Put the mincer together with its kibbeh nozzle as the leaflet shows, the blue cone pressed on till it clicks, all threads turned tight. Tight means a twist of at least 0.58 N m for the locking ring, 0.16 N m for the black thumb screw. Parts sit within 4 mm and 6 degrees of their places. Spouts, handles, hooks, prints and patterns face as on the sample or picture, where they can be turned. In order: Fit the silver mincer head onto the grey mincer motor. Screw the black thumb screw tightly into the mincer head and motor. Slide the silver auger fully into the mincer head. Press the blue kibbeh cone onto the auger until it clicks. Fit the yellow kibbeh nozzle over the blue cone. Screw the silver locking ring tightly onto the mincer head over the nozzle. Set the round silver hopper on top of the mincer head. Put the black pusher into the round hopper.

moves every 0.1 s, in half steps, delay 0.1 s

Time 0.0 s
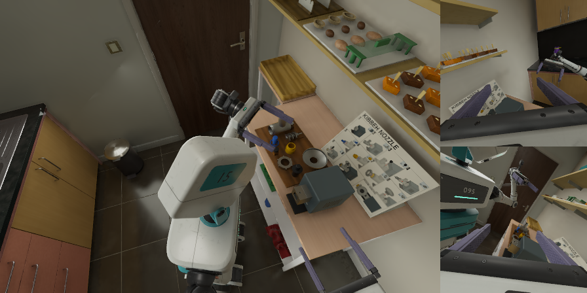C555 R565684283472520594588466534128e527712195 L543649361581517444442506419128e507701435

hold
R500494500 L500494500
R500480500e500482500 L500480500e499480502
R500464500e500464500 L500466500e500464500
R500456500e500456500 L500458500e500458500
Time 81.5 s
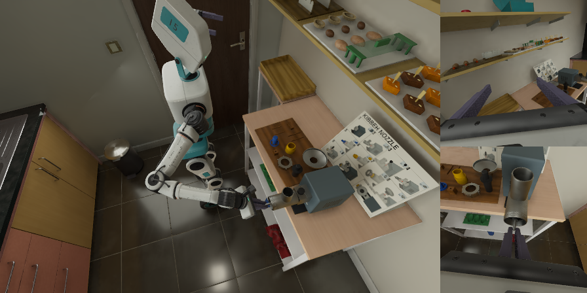C555 R531744331561578515524500403008e418694342 L486638543595517475473506404128e427690600

R508500502
R513500502
R514498500
R514494500
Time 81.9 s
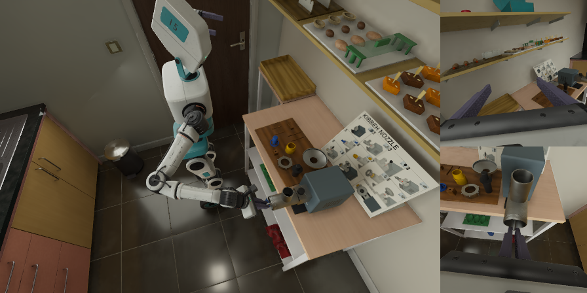C555 R534744331561578516524500403008e420693340 L486638543595517475473506404128e427690600

R512494504
R511496507
R511500507e508506497
R512502504
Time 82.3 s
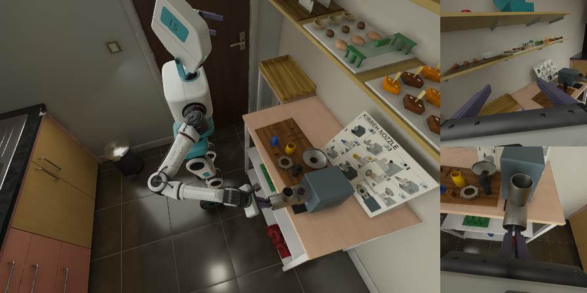C555 R536743332561578515524500403008e421693339 L486638543595517475473506404128e427690600

R514502503
R513500502
R511500503
hold
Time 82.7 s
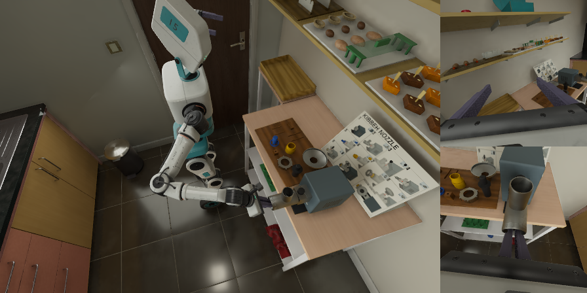C555 R539743333561577515524500403008e424693338 L486638543595517475473506404128e427690600

R503500501
hold
hold
R503500501500500500510
R503500501500500500506
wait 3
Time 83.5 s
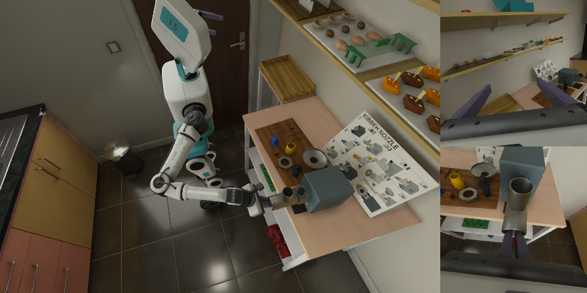C555 R539743333561578515524500403008e424693338 L486638543595517475473506404128e427690600

R500500500
hold
hold
hold
R479500497
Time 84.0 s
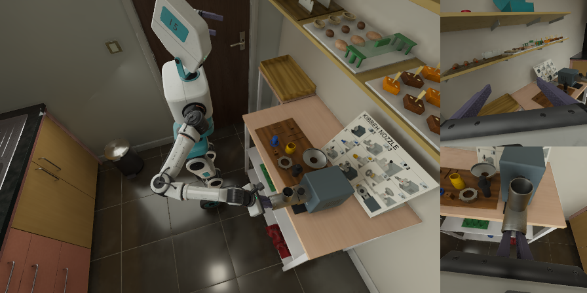C555 R539743333561578515524500403014e425693338 L486638543595517475473506404128e427690600

R461500498499500503500
R454498524502500511500e472490512
R454494555504500521500e488478503
R460490579505502530500e504462491
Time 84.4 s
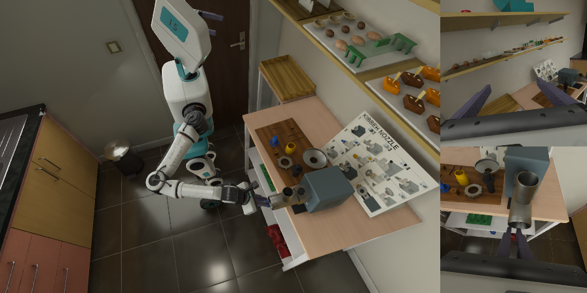C555 R530742338555582516524503403014e419690340 L486638543595517475473506404128e427690600

R467488595504502533540e523458481
R485488601503502531540e550466471
R504488601502502529540e580470462
R519490599500502526540e602470460
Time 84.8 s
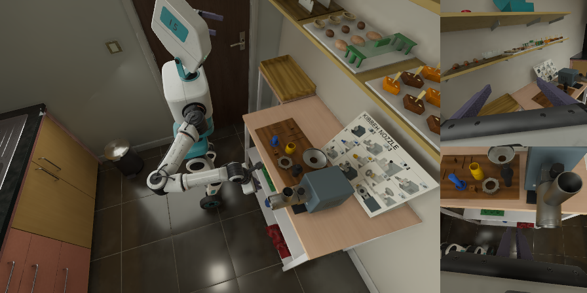C555 R526740357537591517520509403024e424684336 L486638543595517475473506404128e427690600

R528492595497502521519e624480468
R535494594495504519500
R541494592494504518500
R544498590493504516500
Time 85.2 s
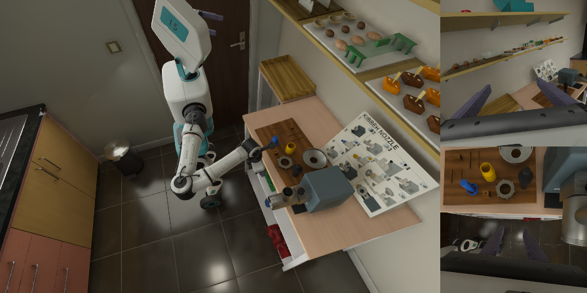C555 R532738378522597513517509402054e451679329 L486638543595517475473506404128e427690600

R549500590494504513500
R549502590495502510500
R549502590495502510500
R549506590495502510500
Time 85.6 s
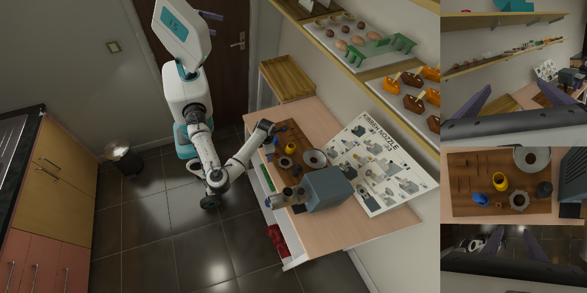C555 R543738398512599507514506401054e483677333 L486638543595517475473506404128e427690600

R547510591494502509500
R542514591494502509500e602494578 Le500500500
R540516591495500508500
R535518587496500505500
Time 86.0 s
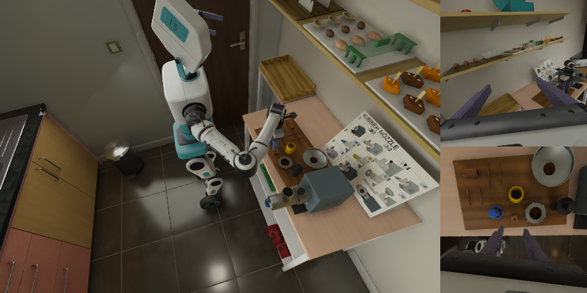C555 R553741417504600502511501401054e510677349 L486638543595517475473506404128e427690600

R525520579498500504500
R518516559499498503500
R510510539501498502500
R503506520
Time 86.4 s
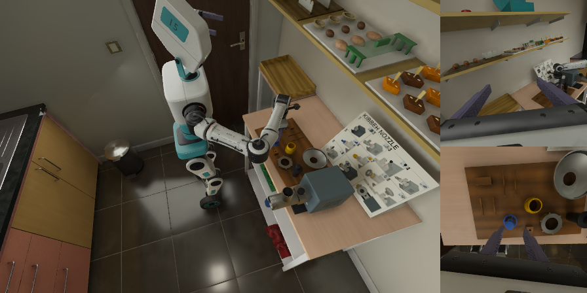C555 R558745433500600500512500401054e523678365 L486638543595517475473506404128e427690601

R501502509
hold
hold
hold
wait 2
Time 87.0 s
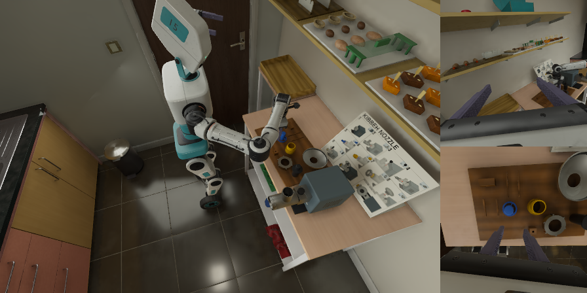C555 R558745434500600500512500401054e524678367 L486638543595517475473506404128e427690600

R514498508
R531496516
R544498525
R548500529
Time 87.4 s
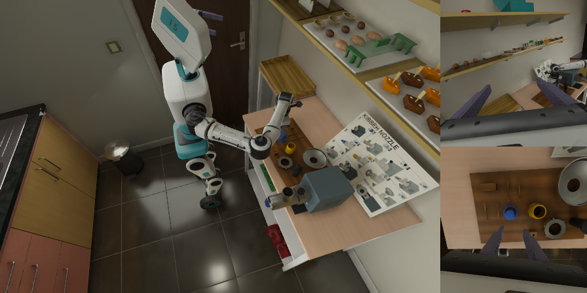C555 R564745438500600500512500401054e527678372 L486638543595517475473506404128e427690600

R541502524
R528504515
R514504508500500500500
R507502503
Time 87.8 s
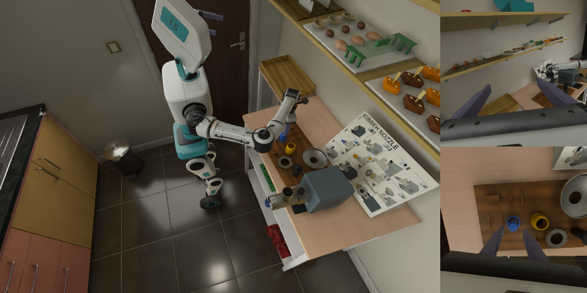C555 R570745441500600500512500401054e529679378 L486638543595517475473506404128e427690600

hold
hold
hold
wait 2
R500512500
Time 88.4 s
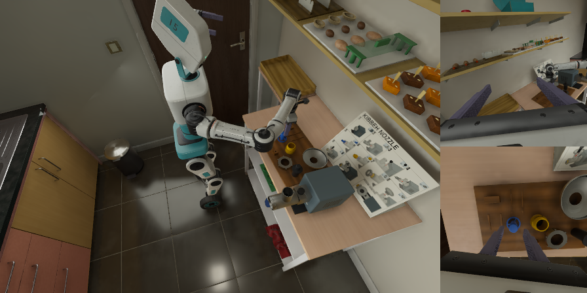C555 R571745441500600500512500401054e530679379 L486638543595517475473506404128e427690600

R500526500
R500536500
R500538500
R500534500
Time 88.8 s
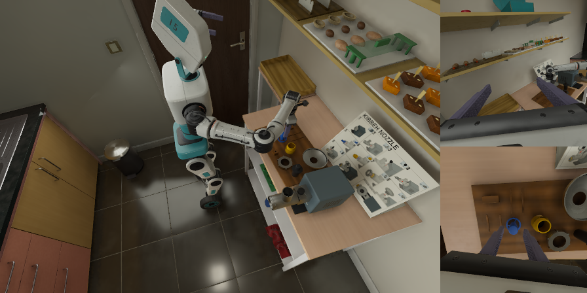C555 R571751441500600500512500401054e530682379 L486638543595517475473506404128e427690600

R500526500
R500514500
hold
hold
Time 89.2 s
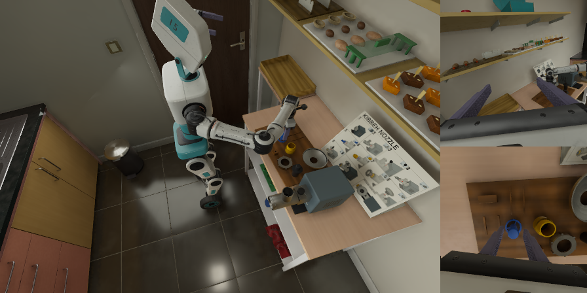C555 R571756441500600500512500401054e530683379 L486638543595517475473506404128e427690600

R500500500500500500460
R500500500500500500460
R500500500500500500460
R498500501500500500460
R500500500500500500472
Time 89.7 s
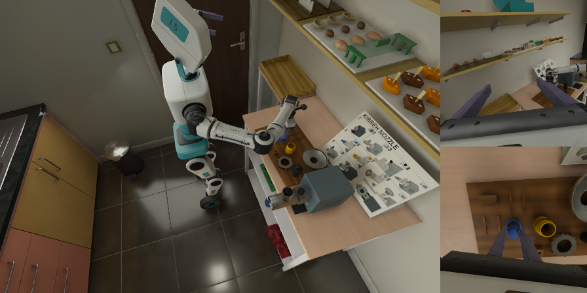C555 R571756441500600500512500401027e530683379 L486638543595517475473506404128e427690600

R500500500
hold
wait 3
R500484500
R500466500
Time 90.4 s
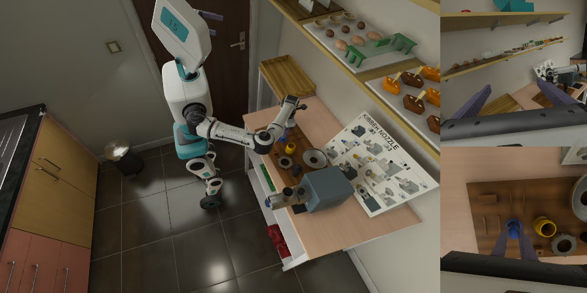C555 R571755442500600500512500401027e530683379 L486638543595517475473506404128e427690600

R500446500
R500434500
R500430500e499466498
R500436500e499464503
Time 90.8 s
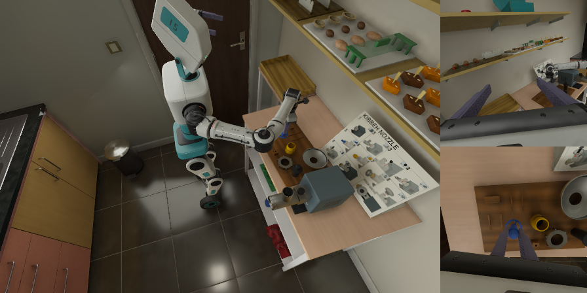C555 R571743442500600501512500401027e530679378 L486638543595517475473506404128e427690600

R500450500 Le496502500
R500466500e499484503
R500482500e501496502 Le506498499
R500498500
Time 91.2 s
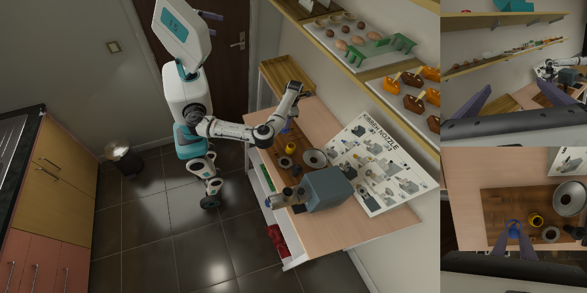C555 R571733441500600500512500401027e530673379 L486638543595517474473506404128e426690601

hold
hold
hold
B499500494
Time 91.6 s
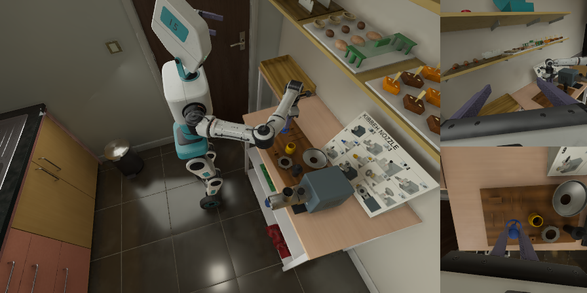C555 R571733442500600500512500401027e530673379 L486638543595517475473506404128e427690600

B498500485
B497500474
R499498498 B496500465
R499500498 L502500499 B495500455
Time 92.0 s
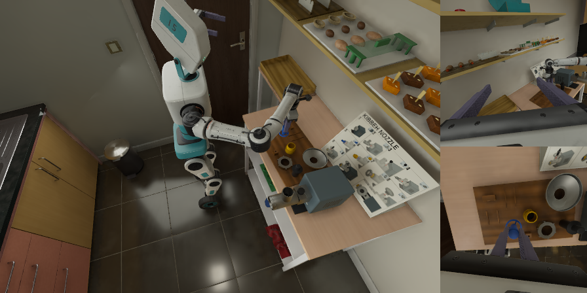C555 R568733431500600500505500400027e522673372 L491638539593517468466506406128e435690600

R499500498 B494500446
R500500497 B494501439
L500500497 B493501433
R499500499 B492501428
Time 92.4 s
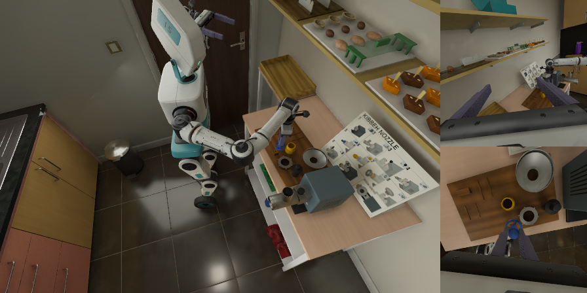C555 R559733410500600500489500401027e508673360 L500638528587517454452506412128e451690598

B491500425
B491500423
B492501421
B492501422
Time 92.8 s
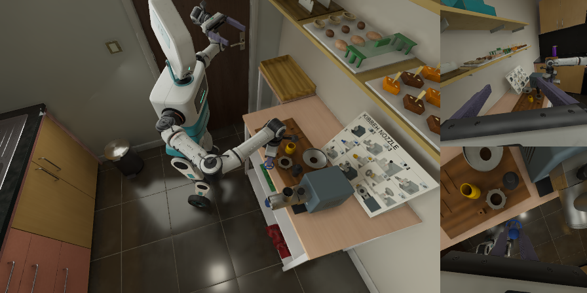C555 R539733381500600501467501406027e478673345 L509638509574517435433506426128e478690590

B492501425
B492500428
B492500433
B493500440
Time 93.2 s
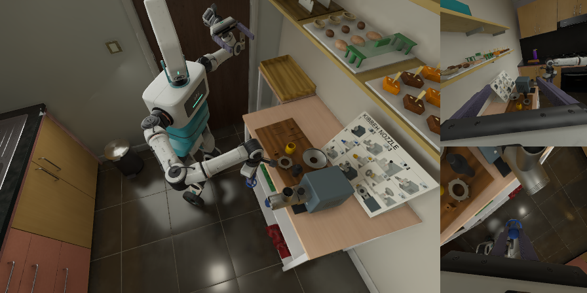C555 R511733356500600501444501417027e439673336 L514638488555517418417506445128e507690571

B494501447
B495501455
R502500500 L502500502 B496500465
B498500475
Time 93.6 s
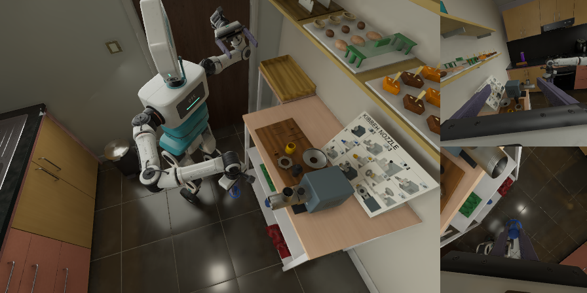C555 R493733345500600500433501426027e419673335 L515638476543517411410506457128e520690559

R502500502 L500500502 B499500485
R504500503
hold
hold
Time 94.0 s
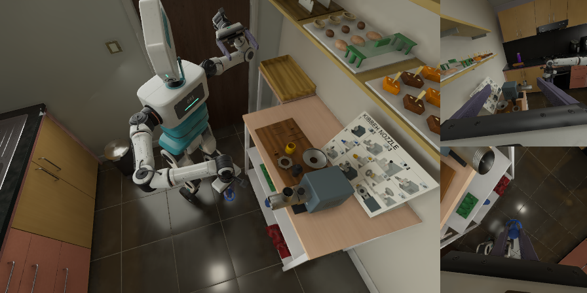C555 R490733344500600500431500428027e416673336 L515638474541517410409506460128e522690556

hold
R509506495501498494500 L512508485502504500460
R518510488500496486500 L524518469504506503460
R527516479501496478500 L537530448505510505460
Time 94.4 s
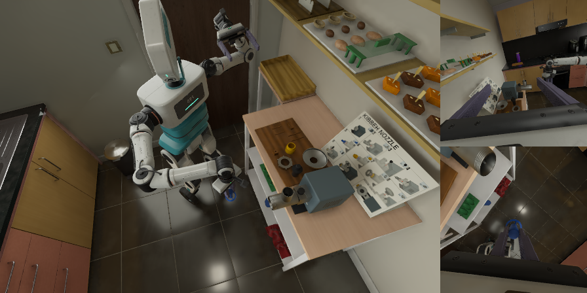C555 R492735343505600500432504427027e414674335 L518640470538518409408506462115e522692555

R531520476502494472500 L543540435507512505460
R533522476502494468500 L546546425507512505475
R533518478502494466500 L545552421505512505500
R529514482503494464500 L539554418504510503500
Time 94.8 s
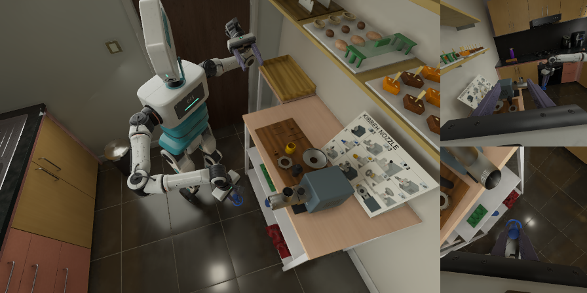C555 R499739338527596503438520424027e406679333 L527650454529525407404504472069e523698552

R526510485503494464500 L533556418504508503500
R522506489503494464500 L525558417504504503500
R519506490502494466500 L523560416502504502500
R519504492502494466500 L519560416e518506472
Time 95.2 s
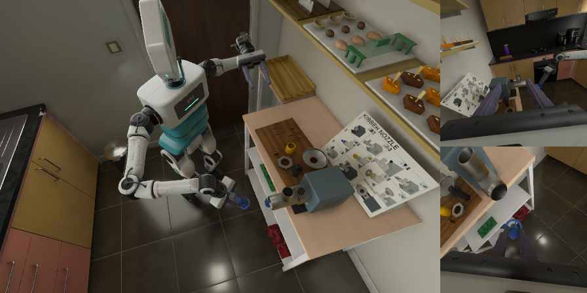C555 R504741335552585506449536422027e395685332 L534663436523528407403503476069e524697552

R519504492505494464500 L517560416e527522449
R519502490505496464500 L513560415500500500500
R517502492502496466500 L511560415
R517500494502494466500 L509560414
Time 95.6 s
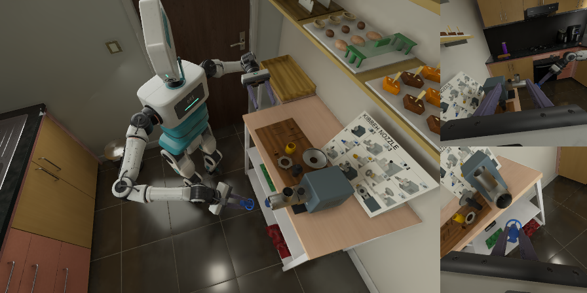C555 R508741333570571510462549421027e387689333 L537674420523528407403503477069e528702542

R517502494503494464500 L511562415498498500500
R517500490503494464500 L512560413
R517500490502494466500 L510560413
R517500492502494466500 L511560415498498500500
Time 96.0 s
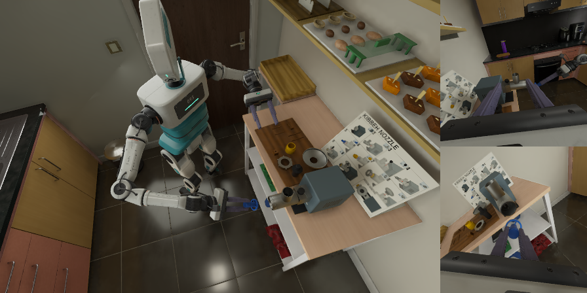C555 R512741332585550515480558421027e381696335 L539688401523528407403502477069e531713526

R515502494503496464500 L513560415498496500500
R513500492503496464500 L516560413
R513500492502494466500 L516560413498498500500
R513500492502494466500 L520558414
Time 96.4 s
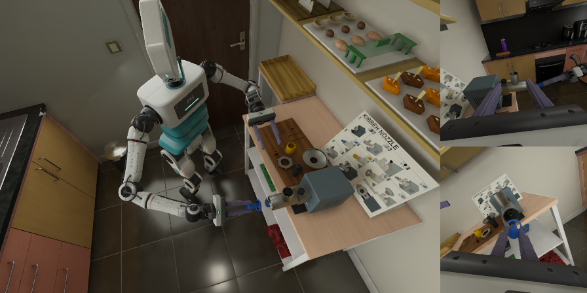C555 R515742330595523521501563423027e382716342 L542703379524527407403502475069e527724507

R513498492501496464500 L522558414498498502500
R513498494501496466500 L524556412
R517498496502496472500 L527554415
R524498501502498484500 L529550419498500502500
